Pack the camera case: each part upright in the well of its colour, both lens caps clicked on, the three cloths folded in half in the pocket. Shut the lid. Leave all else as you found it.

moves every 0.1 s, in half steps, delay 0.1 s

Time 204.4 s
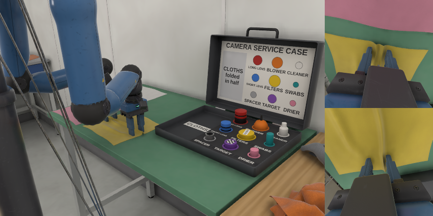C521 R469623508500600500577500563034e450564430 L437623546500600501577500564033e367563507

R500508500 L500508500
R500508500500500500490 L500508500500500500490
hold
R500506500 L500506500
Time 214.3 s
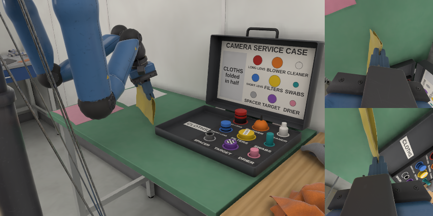C521 R486590514523597506593476527003e453564441 L472590562523597507593476527003e396562523

R523500506500526500500 L566498514500526498500
R521500506500526500500 L565498512502526500500
R522498508500526500500 L565498512502526500500
R520498508500524498500 L563498511500524498500
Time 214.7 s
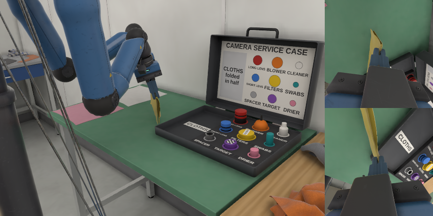C521 R491590516524597501597476507003e455563446 L487590566524597502597476507003e408558529

R518500507500520498500 L552498507500520498500
R511500504500514500500 L536500506500514500500
R504498501 L519498503500508500500
R502498500502502500500
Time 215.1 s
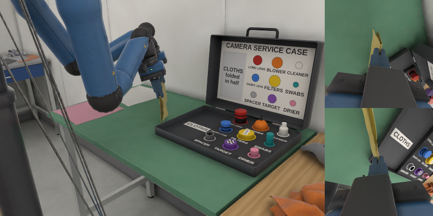C521 R495590518524597498597476495003e456563448 L497590567524597499597476495003e415554532

hold
hold
R498500500 L498500500
R498500502 L498500502
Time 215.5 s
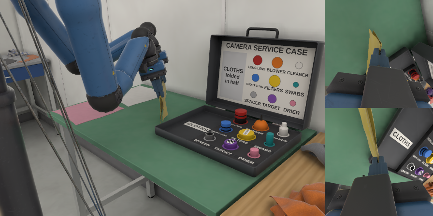C521 R495590517524597499597476494003e456563448 L497590567524597499597476494003e415554532

R498500502 L497500505 B500500498
R497498505 L495500505500498500500 B500500496
R495498507498498500500 L491500506 B500500495
R493500507 L489500508500498500500 B500500494
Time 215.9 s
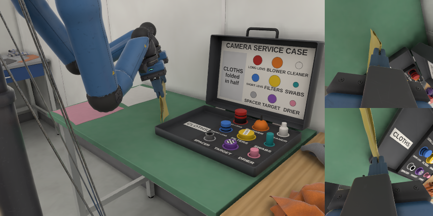C521 R495590518524597498597476494003e456563449 L497590567524597499597476494003e415555532

R494500509500496500500 L488500510500496500500 B500500492
R492500512 L486498513 B500500490
R490500514500496500500 L485498515502496500500 B500500489
R490500514500494500500 L483500515500494500500 B500500488
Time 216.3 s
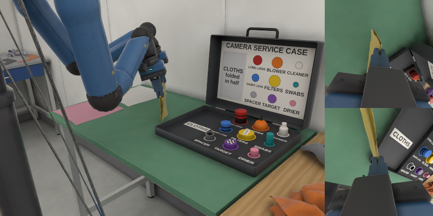C521 R494590518524597498597476494003e456562449 L497590567524597498597476494003e415555532

R491498516 L479500516500494500500 B500500487
R487498519500496500500 L477500519500496500500 B500500486
R486500521500494500500 L477500521500494500500 B500500484
R486500521500492500500 L476500523500494500500 B500500483
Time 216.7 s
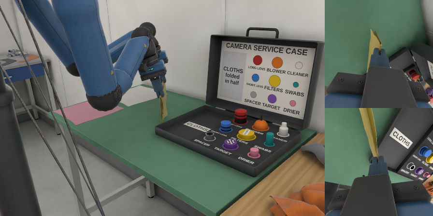C521 R494590518524597498597476494003e455562449 L497590567524597498597476494003e416556532

R486498523502492500500 L472500524500494502500 B500500482
R484498523502492500500 L470498524500492502500 B500500481
R484500523500492502500 L470498526502492500500 B500500480
R482500526500492502500 L471500528502492500500 B500500480
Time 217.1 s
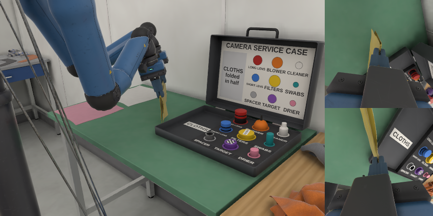C521 R495590517524597499597476494003e455561448 L497590567524597499597476494003e416558532

R483500528500492500500 L469500528500492500500 B500500479
R483500528500492500500 L467500529500492500500 B500500478
R481498530500492500500 L467500531500492500500 B500500477
R481500530500492500500 L465500531500490500500 B500500477
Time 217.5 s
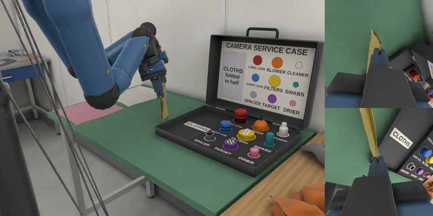C521 R495590517524597498597476494003e454560448 L498590567524597499597476494003e417559531

R481500530500490500500 L465498531500490500500 B500500477
R479498528500490500500 L463500531500492502500 B500500476
R479498528500492500500 L463500531502492502500 B500500476
R481500530500492500500 L465500531502490500500 B500500476
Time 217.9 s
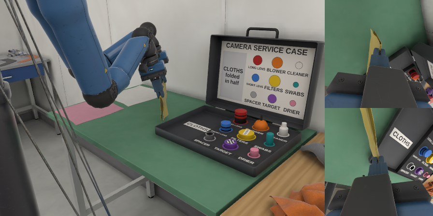C521 R495590517524597498597476494003e452559448 L498590567524597498597476493003e418560530

R481500530500490500500 L465498531500490500500 B500500476
R479500530502490500500 L463500531500490500500 B500500475
R480500532502490500500 L463500531500490500500 B500500476
R481498530500490500500 L465498531500492500500 B500500476
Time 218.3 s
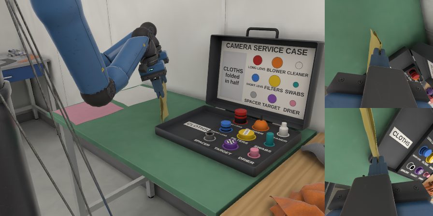C521 R495590517524597498597476494003e451558448 L498590567524597499597476494003e419561529

R481498528500492500500 L465500531500492502500 B500500477
R481500530500492502500 L465500531500490502500 B500500477
R481500530500492502500 L467500531502490500500 B500500477
R483500528500492500500 L469500528502492500500 B500500478
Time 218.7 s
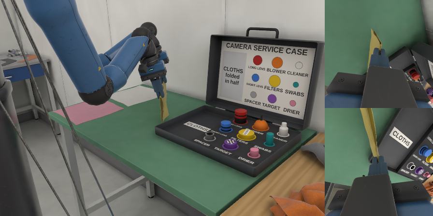C521 R495590517524597498597476493003e450556448 L498590567524597498597476494003e421562528

R482498526500492500500 L469500528500492500500 B500500479
R482498526500492500500 L468500526500492500500 B500500479
R484498525500492500500 L470500526500492500500 B500500480
R486500523500492500500 L472498526500494500500 B500500481
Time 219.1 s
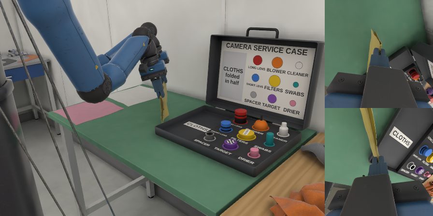C521 R495590517524597498597476493003e449555448 L498590566524597499597476493003e422562527

R486500523500494500500 L474498523500494500500 B500500482
R486500521500494500500 L475500521500494502500 B500500483
R487498519500494500500 L477500521500494502500 B500500485
R489498518502494500500 L479500518502494500500 B500500486
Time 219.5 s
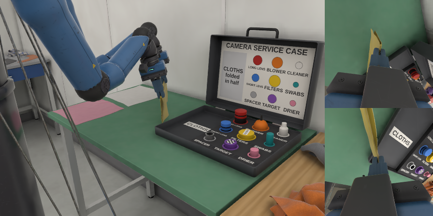C521 R495590516524597498597476493003e448554448 L499590566524597498597476493003e423563526

R489500516502496500500 L481500518502494500500 B500500487
R490500514500496500500 L483498515500496500500 B500500488
R492500514500496500500 L484498513500496500500 B500500489
R492498512500496500500 L486500513 B500500491
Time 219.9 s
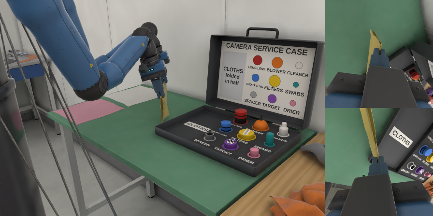C521 R495590516524597498597476493003e447553448 L499590566524597499597476493003e424563524

R494498509 L488500510500498500500 B500500492
R495500507500498500500 L491500508500498500500 B500500493
R495500505500498500500 L493500505500498500500 B500500495
R497500505 L495500505 B500500497
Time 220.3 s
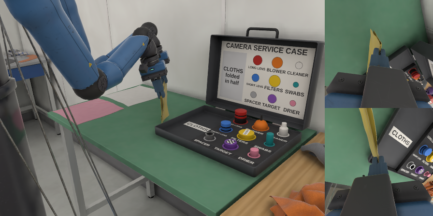C521 R495590516524597498597476493003e446553448 L499590566524597499597476492003e424563524

hold
hold
L500498500
hold
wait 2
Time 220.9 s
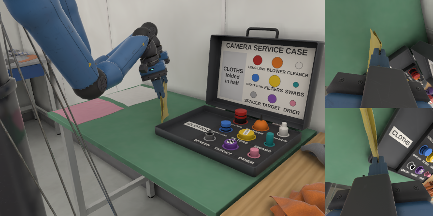C521 R495590516524597498597476493003e446553448 L499590566524597498597476492003e424563524

hold
R498500500500504502500 L506500499500504502500
R498502498500508502500 L514502497500508502500
R497502496501514504500 L523504494501514504500
R495504497501518506500 L529506491501518506500
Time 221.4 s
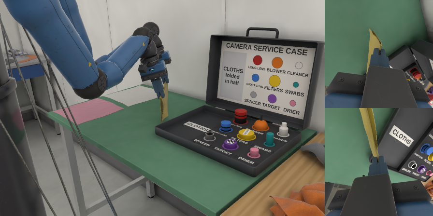C521 R495591516521598497596478485003e447552449 L503591565522598497596478485003e427563525

R496504499501520506500 L531504492501520506500
R496504499501520506500 L529504493501522506500
R496504501501522508500 L531504490501522506500
R496504501501522508500 L530504488501520506500
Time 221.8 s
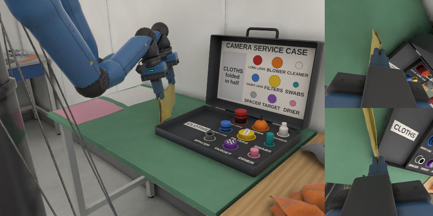C521 R494592516517598495594483471003e448551450 L509592563517598495594483471003e434561528

R496504501503520506500 L528504489503520506500
R498504498503520506500 L528504489503520506500
R498504498503520506500 L530502486503520506500
R500504500503518506500 L528504485503520506500
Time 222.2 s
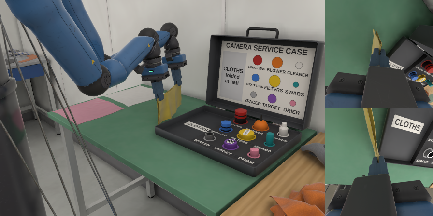C521 R493593516511599495589487457003e449551450 L515593561511599495589488457003e441559529

R500504500503518506500 L528504485503518504500
R502504498503518506500 L527504483503516504500
R503504495503516506500 L527504483503516506500
R503504495503514506500 L525504481503516506500
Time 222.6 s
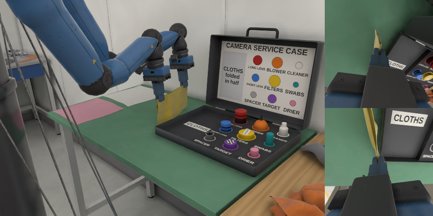C521 R494594516507600496583492445003e450550450 L521594557506600496583492445003e446557530

R505504493503514504500 L525502479503514504500
R506504491503514504500 L524504477503512504500
R506504489503512504500 L522504478505512503500
R508506486503510504500 L522506478505510503500
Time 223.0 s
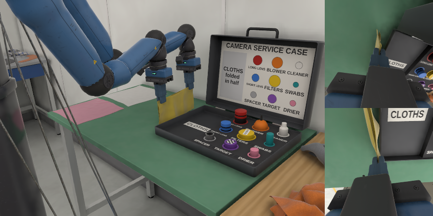C521 R495595514503600497577496437003e451551449 L527595552503600498577496437003e451555528

R510508486503508504500 L522506478502508502500
R512510486503508504500 L522508478502508502500
R512510486502508502500 L520510478502508502500
R511512484500506502500 L520510476502508502500
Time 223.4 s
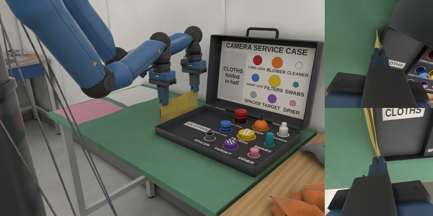C521 R498597511501600499573499432003e452552446 L531597547501600500573499432003e455553527

R513512483500506502500 L520512478500506500500
R513514483502506502500 L520514478500506500500
R513514483502504500500 L520514478
R515516483500504500500 L520514478500504500500
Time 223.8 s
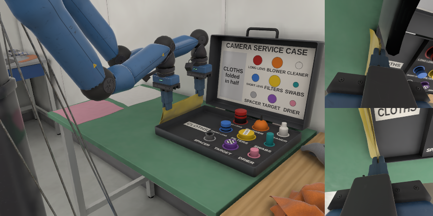C521 R501600507500600500571500429003e453553444 L536600542500600500571500429003e458552525

R515518483500504500500 L520516478500504500500
R515518483500504500500 L518518478500504500500
R515518483 L519518480
R515518483500502500500 L519518480500502498500
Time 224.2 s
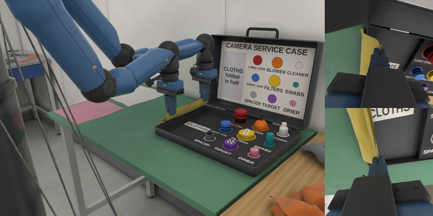C521 R504604503500600500569500428003e454553442 L540604538500600500569500427003e462550524

R515518481500504500500 L519518480
R515518481 L519520480502504500500
R515520483 L519520480
R515522481 L517520481
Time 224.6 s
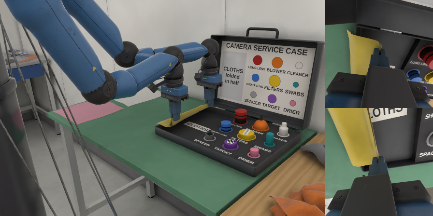C521 R508609500500600500568500426003e455554440 L544609533500600501567501426003e465547522

R515522481 L517520481
R517524481 L517522481
R517524481 L515524483
R515522483 L517522483
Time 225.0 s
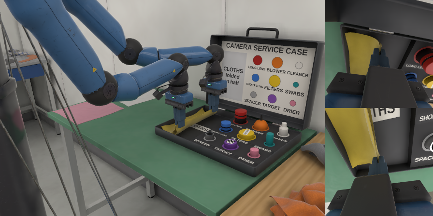C521 R512614495500600500568500427003e456554438 L548614529500600501567501426003e469544521

R515522483 L517522481
R515522481 L515520483
R514518485 L512518486
R510512488 L510512490
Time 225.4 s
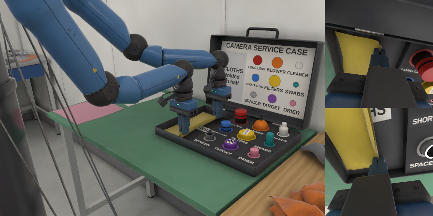C521 R515619492500600500568500426003e457554437 L552619525500600501567501426003e474541520

L505506495
hold
R498500500
hold
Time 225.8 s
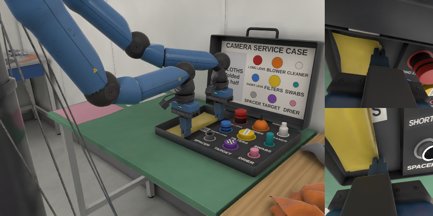C521 R516619491500600500568500426003e457554437 L552620525500600501567500426003e475540519

R500500500500500500511 L500498500500500500511
hold
L500500500
hold
hold
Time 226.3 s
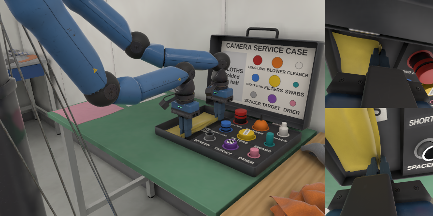C521 R516620491500600500568500427014e457554437 L552620525500600500567500426014e475540519

hold
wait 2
R503498495500502500500 L503498495498500500500
R508498490 L508498490
R514498485 L515496483
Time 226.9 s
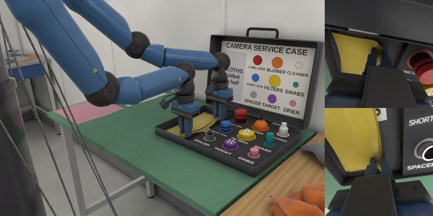C521 R516619490500600500567500426014e457554436 L553619524500600500567500426014e477538519

R517494481 L517494481
R517488481 L517488483
R512482486 L514482485
R507476493 L506476491
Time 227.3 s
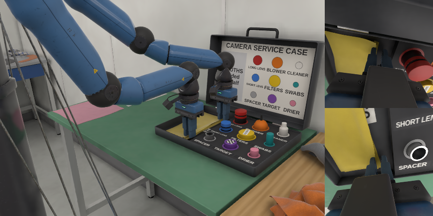C521 R520618487500600500567500426014e458554435 L557618520500600500567500426014e481534518

R502472498498500500503 L500472498500500500503
R496472503 L494472503
R492474510500500500507 L491474508500500500507
R488476512 L490476512
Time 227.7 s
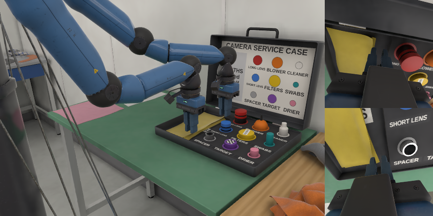C521 R519611487500600500567500426021e458554436 L556611520500600500567500426021e478537518

R488476512500500500504 L488478512500500500503
R488476512 L488476512
R488478512500500500503 L486478513500500500504
R488478512 L488478514
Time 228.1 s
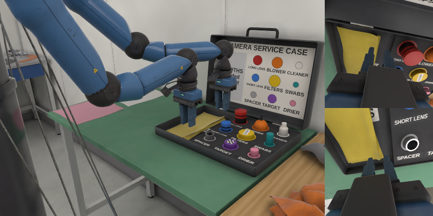C521 R517607489500600500567500426028e457554437 L554607523500600500567500426028e474541519

R488478512 L488478512
R490482510 L492480510
R493486507 L493486507
hold
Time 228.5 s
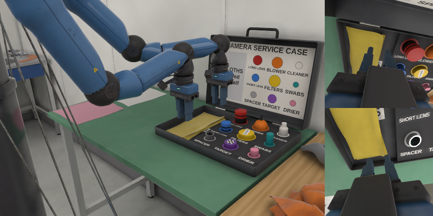C521 R515602492500600500567500426028e457554438 L552602525500600500567499426028e472543520

R500498502500500500503
hold
hold
hold
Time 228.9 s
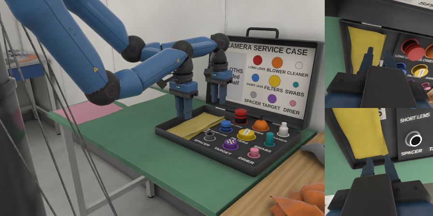C521 R515602492500600500567500426031e457554438 L552602526500600500567500426028e472543520

hold
hold
R489500506500496500500 L486500513500496500503
R478500514500490500500 L468500526500490500505
R468500522500484500500 L449500542500486500500
